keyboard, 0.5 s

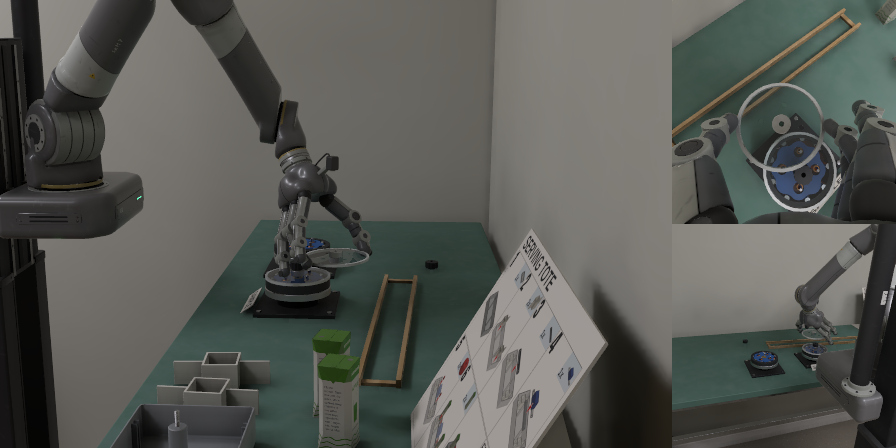R -8 405 1581, 37 81 -45, -77 -1 -64, 116, tips 0 -74 176, 30 97 176, 0 65 178, -30 95 176. Base. Camera 519, 0 22 98, 100 0 0

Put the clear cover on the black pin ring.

> a29 r18 w113 q3 x15
